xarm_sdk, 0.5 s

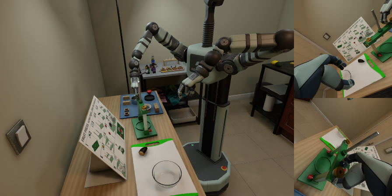R 530 -134 1051, -2 -1 -100, 54 84 -1, 42, tips 13 12 104, 20 66 105, 5 67 105, -8 34 54. L 467 233 1162, 7 -11 -99, -98 18 -9, 40, tips 13 -13 104, 19 -65 105, 5 -66 105, -9 -34 55. Base. Camera 999 756 1529, -46 -77 -45, -84 54 -7
right.set_servo_cartesian([530.4, -134.2, 1050.6, -179.2, -0.5, 147.3])
right.set_gripper_position(444)
right.move_thumb(12.7, 11.7, 104.3)
right.move_index(20.4, 65.9, 105.2)
right.move_middle(5.4, 67.0, 105.0)
right.move_ring(-8.2, 33.7, 54.0)
left.set_servo_cartesian([467.2, 232.8, 1161.8, -174.7, -5.2, -100.9])
left.set_gripper_position(422)
left.move_thumb(12.9, -12.8, 104.3)
left.move_index(19.5, -65.3, 105.5)
left.move_middle(5.2, -65.5, 105.2)
left.move_ring(-8.8, -33.5, 55.0)
base.move(0.0, 0.0, 0.0)

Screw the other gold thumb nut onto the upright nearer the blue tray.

right.set_servo_cartesian([530.2, -132.9, 1051.0, -179.9, -0.9, 206.6])
right.set_gripper_position(428)
right.move_thumb(12.6, 12.5, 104.6)
right.move_index(20.3, 66.0, 105.2)
right.move_middle(5.6, 66.3, 105.1)
right.move_ring(-8.2, 33.7, 54.9)
left.set_servo_cartesian([467.3, 234.3, 1161.5, -174.7, -5.2, -100.8])
left.set_gripper_position(423)
left.move_thumb(12.7, -12.8, 104.3)
left.move_index(20.0, -65.7, 105.5)
left.move_middle(4.8, -66.3, 105.1)
left.move_ring(-8.9, -34.1, 54.6)
base.move(0.0, -0.3, 0.0)
